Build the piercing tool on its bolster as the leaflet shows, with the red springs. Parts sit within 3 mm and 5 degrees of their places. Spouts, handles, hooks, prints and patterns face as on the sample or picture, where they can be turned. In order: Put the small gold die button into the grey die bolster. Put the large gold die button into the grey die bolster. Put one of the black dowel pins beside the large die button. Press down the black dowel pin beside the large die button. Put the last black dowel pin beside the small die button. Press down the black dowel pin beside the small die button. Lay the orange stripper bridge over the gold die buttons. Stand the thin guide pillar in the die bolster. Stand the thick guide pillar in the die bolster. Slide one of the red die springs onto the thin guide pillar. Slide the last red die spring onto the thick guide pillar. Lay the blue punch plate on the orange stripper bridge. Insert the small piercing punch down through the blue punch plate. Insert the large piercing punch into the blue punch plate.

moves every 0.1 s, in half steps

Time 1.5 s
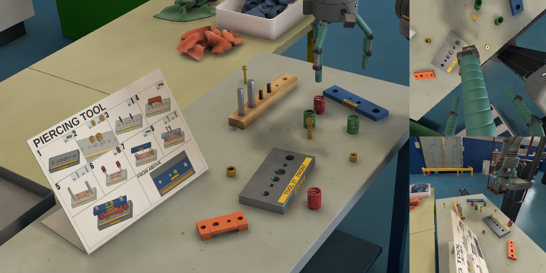C533 R559692610500600500560500580128e608599636

hold
B500505500
B500517500
B500528499
B500530499
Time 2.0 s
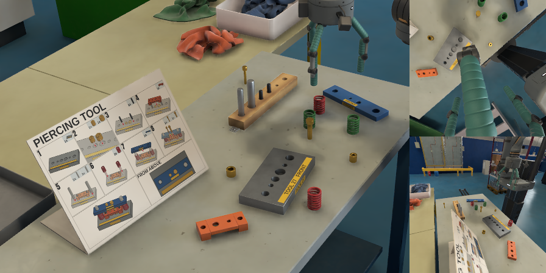C533 R554692604500600500560500580128e605599631

B500520500
hold
hold
hold
hold
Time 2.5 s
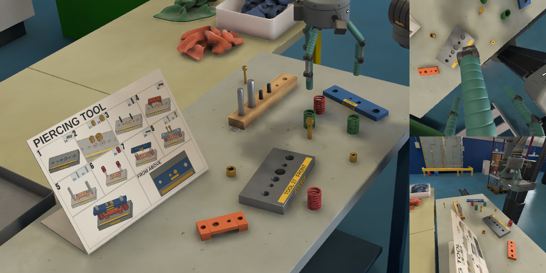C533 R553692602500600500560500580128e602599627

hold
hold
hold
hold
hold
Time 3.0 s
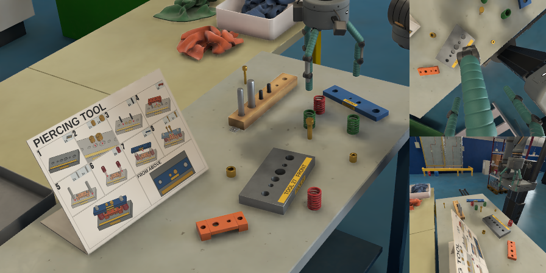C533 R552692602500600500560500580128e602599627

hold
R500504500
R501514502e500516500
R500530500e500532500
R499544498e500542500
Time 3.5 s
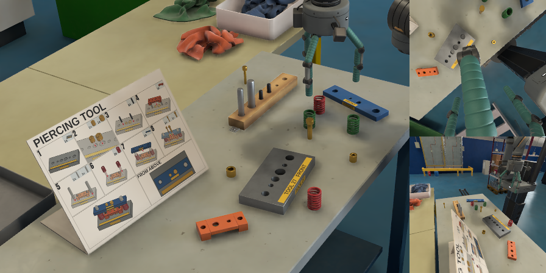C533 R552696602500600500560500580128e601602627

R499552498e497542500
R500550500e497542500
R501544502e500542500
R501540502e503542500
R500542500e500542500
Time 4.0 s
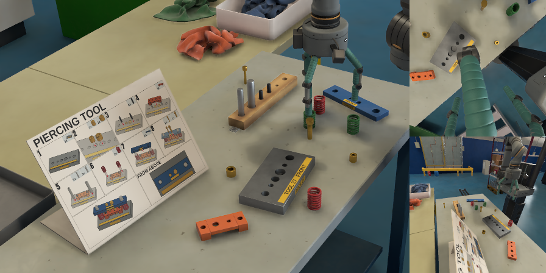C533 R552709602500600500560500580128e601613627

R500540500e500542500
R500540500e500542500
R500540500e500542500
R500540500e500542500
R500534500e503542500
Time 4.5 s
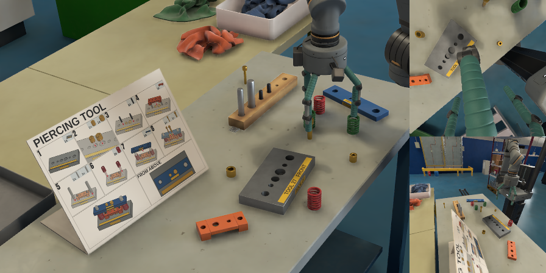C533 R552720602500600500560500580128e601625627

R500520500e504532502
hold
hold
hold
hold
hold
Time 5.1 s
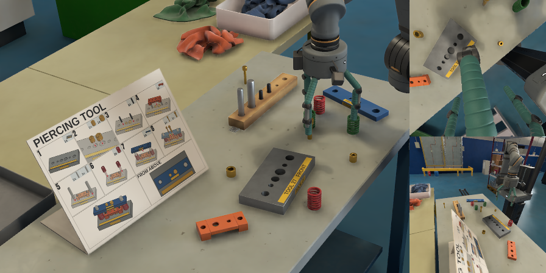C533 R552722602500600500560500580128e602629627

R508512507500500500460
R518524516500500500460
R528540529500500500460
R538552538500500500460
R546562545500500500460
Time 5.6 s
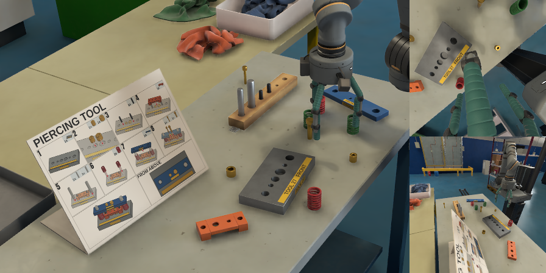C533 R558730607500600500560500580105e604628630

R549566548500500500460
R549568548500498500460e507502525
R549566548500498500460e498504527
R547562547500500500462e494506525
R542556540e492508516
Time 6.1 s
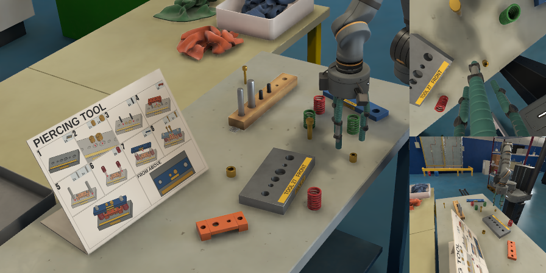C533 R571748620500600501559500581060e605629636

R531542529e493510511
R519526518e496510508
R507512509
R502504503
hold
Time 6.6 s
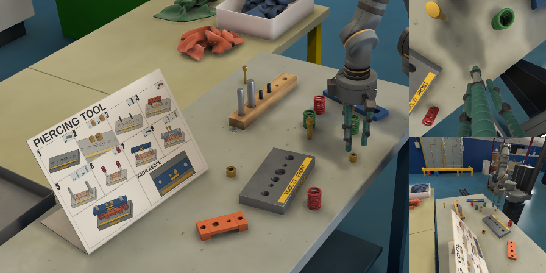C533 R576754625500600500559500580040e604631638

hold
R502516499
R502534496
R502540496499498498500e470522488
R503534498497498500468e481524495
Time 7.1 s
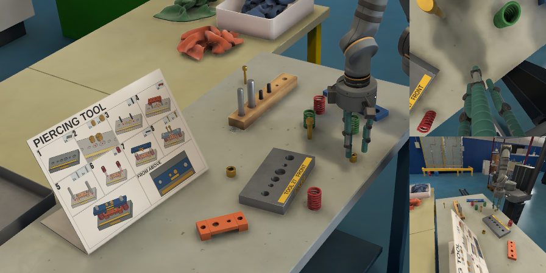C533 R576760624501600500559499581040e599633635

R503522500498500501500e494514499
Re500508500
R499502498
hold
hold
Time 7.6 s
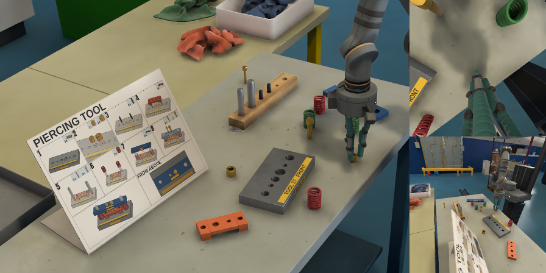C533 R576763624500600500559500581019e598636635

R499486498
R493470498500498500500e529490518
R473460488500488500500e522494515
R454460478500478500500e504500505
R438470470500470500500e478504489
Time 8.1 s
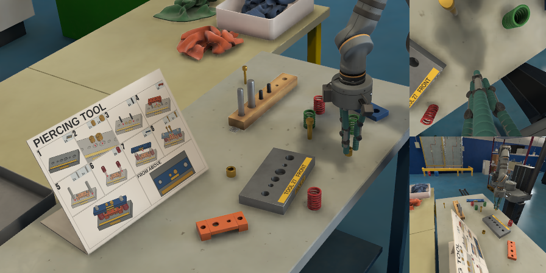C533 R571755621500600500552500585018e602634637

R432482470500466500500
R432488470500464500500
R432490470501464502500
R431492468501464502500
R431494468500464503500
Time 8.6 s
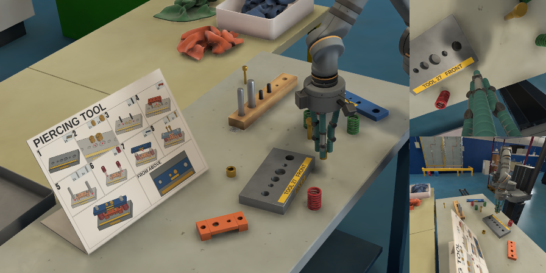C533 R553752613501600500521500598018e591637631

R431494468500466503500
R432494470501464502500
R431496468501464502500
R431498468498466501500
R429500469498470501500
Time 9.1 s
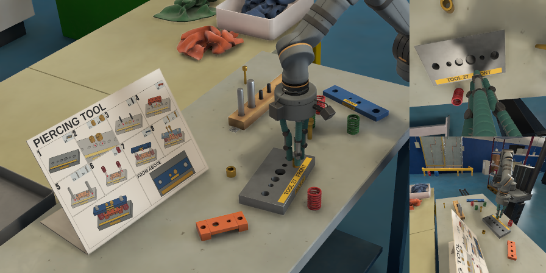C533 R534750605501600500489500599018e578643624

R434502471500474503500
R449508477501484502500
R468512485
R485510494
hold
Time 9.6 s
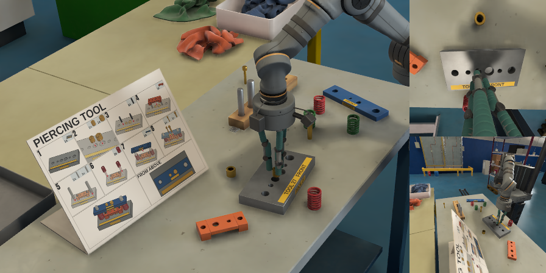C533 R523753600501600501476500597018e569649619

R500498500
hold
R500502500
R500508503
R499514506
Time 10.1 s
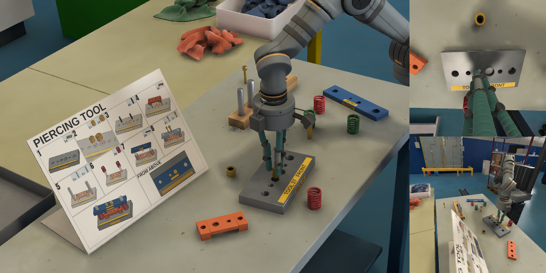C533 R523753600500600500476500597018e569649619

R500518503
R498520501
R500520500
R500522500
R502530499
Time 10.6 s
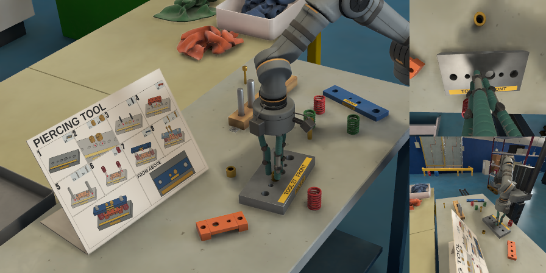C533 R522757600500600500477500597018e567651619

R502536499
R502542499
R502546499
R502542499
hold
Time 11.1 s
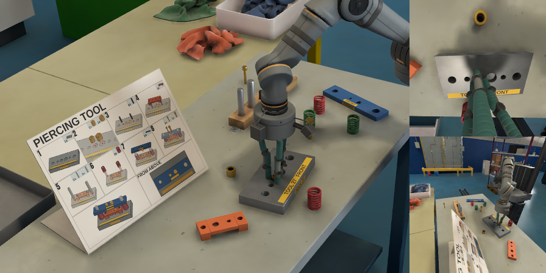C533 R522760600500600500476500597018e566652619

hold
R502522499
R502516499
R502508499
R502504499500498500516
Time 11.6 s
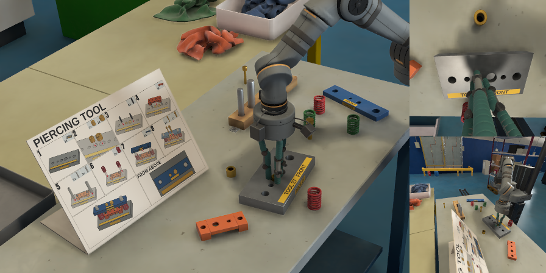C533 R522760600500600500477500597018e567652619

R502502499
hold
hold
hold
hold
R502502499
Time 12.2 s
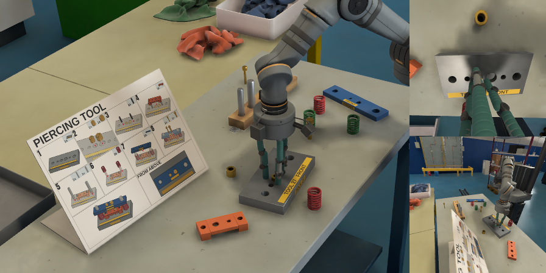C533 R522760600499600500476500597033e567652619

R502490499
R500478500
R500470500
R500474500
R500484500
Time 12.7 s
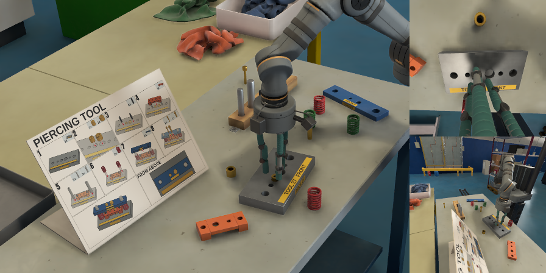C533 R523754600499600500476500597034e569649619

hold
hold
R500500500500502500465
hold
hold
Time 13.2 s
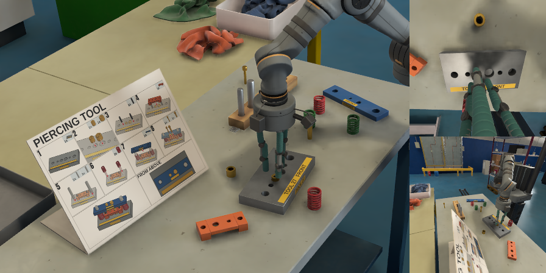C533 R523754600499600500477500597030e569649619

hold
hold
hold
hold
hold
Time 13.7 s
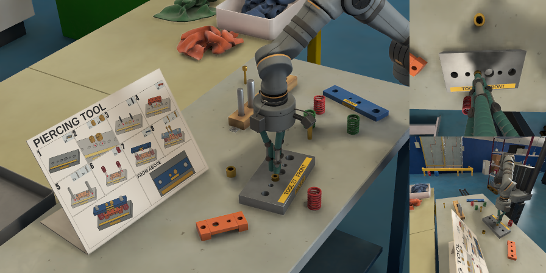C533 R523754600499600500477500597002e569649619

R500502500
R500510500
R500520500
R500526500
R500524500
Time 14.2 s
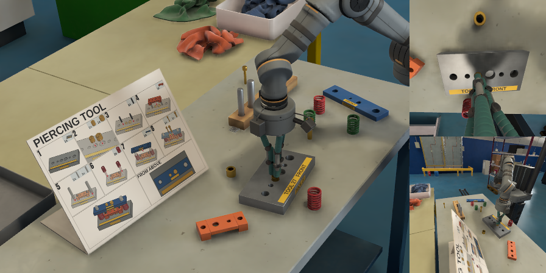C533 R523757600500600500477500597002e568650619

R500522500
R500524500
R500530500
R500536500
R500538500
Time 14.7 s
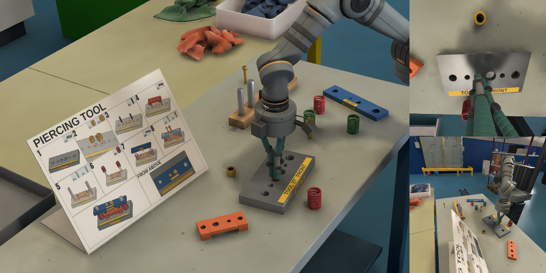C533 R523758600498600500477500597002e567651619

hold
hold
hold
R500518500
R498502501500498497500
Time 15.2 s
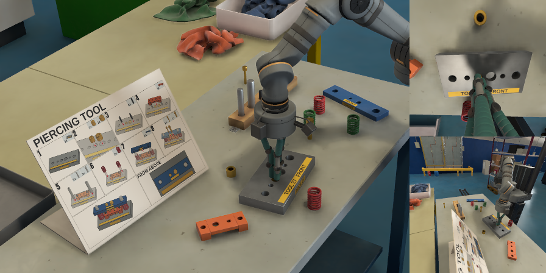C533 R523759600499600500476500597002e567651619

R492480503
R485462510500498500540
R463464521500496500500
R439484536500494500500
R424506543502494499500
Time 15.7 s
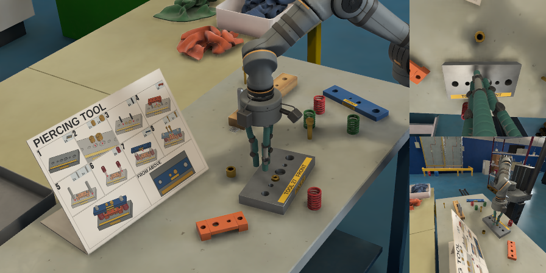C533 R513753606500600500473500596022e564651621

R419518546502492499500
R424518543500492500500
R432516539500494503500
R448514531
R467510519
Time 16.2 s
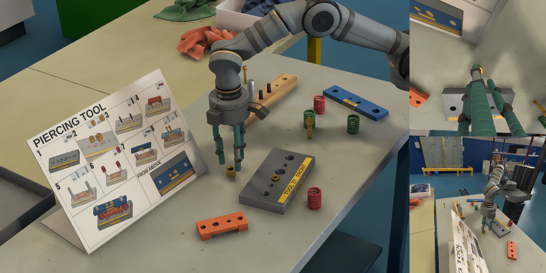C533 R496757616501600500468500595046e551663624

R483504508
hold
hold
hold
R501510502
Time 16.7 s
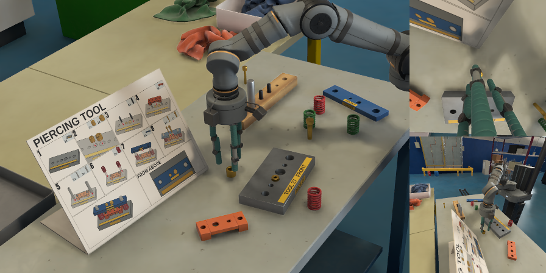C533 R494757617500600500468500595046e550664624

R501522502
R500526500
R500522500500500500467
R500514500
R500508500
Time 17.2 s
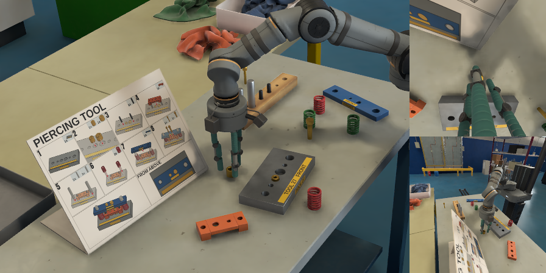C533 R495763617500600500468500595037e549667624

hold
hold
hold
hold
hold
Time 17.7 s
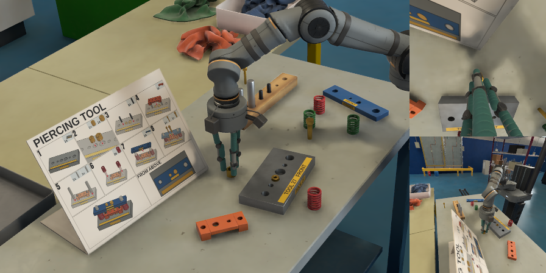C533 R495763617500600500468500595024e549667624

hold
R503482500
R507464499500498500500
R532452492500494500500
R560452483500488500500
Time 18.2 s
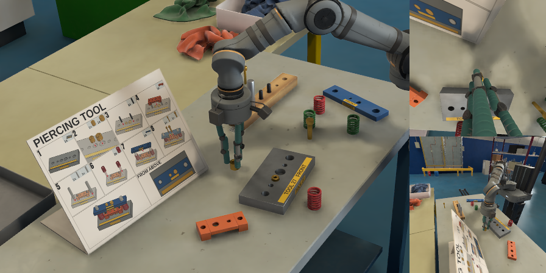C533 R499755616499600500465499594024e552661625

R584462474500484497500e564444503
R597474471500484497500
R598488473500484497500
R593496475500486497500
R568506479499492496500
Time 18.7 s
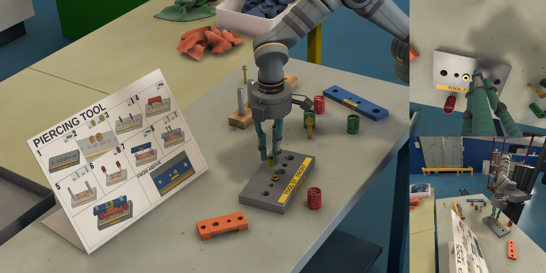C533 R523751609499600501452499588024e570647625

R540512489
R515512496499500498500
hold
hold
hold
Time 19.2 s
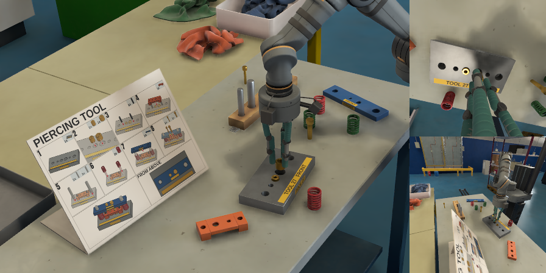C533 R526752608500600500452500588024e573646625

R500508500
R500518500
R500520500
R500520500
R500520500
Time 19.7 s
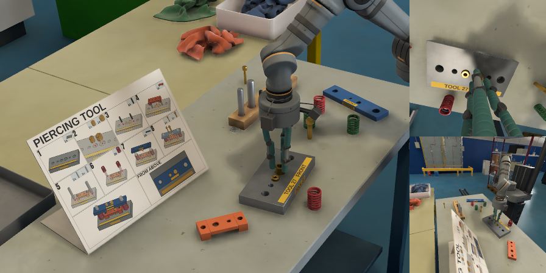C533 R526757608500600500452500588024e571648624

R500518500
R502518499
hold
hold
R502508499
R502504499500498497516
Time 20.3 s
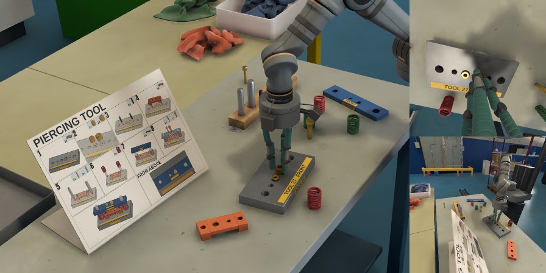C533 R526757608499600500452500588024e571648624

R502502499
hold
hold
hold
hold
R498498501
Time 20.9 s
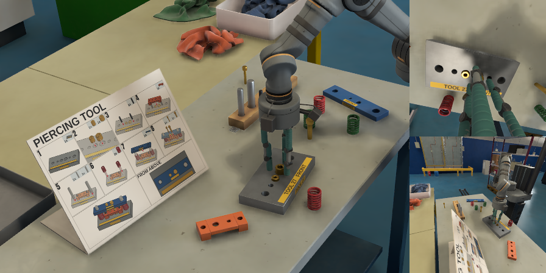C533 R526757608500600500452500587040e571649624

R500492500
R500486500
R500484500
R500486500
R500492500
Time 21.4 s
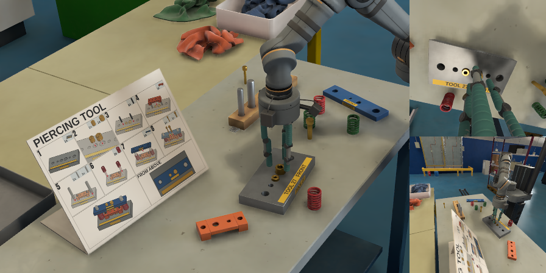C533 R526754608500600500452500587040e572647625

hold
hold
R500500500500500500460
hold
hold
hold
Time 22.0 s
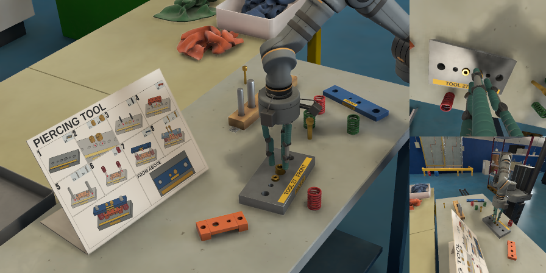C533 R526754608500600500452500587024e572647625

hold
hold
hold
hold
R500502500
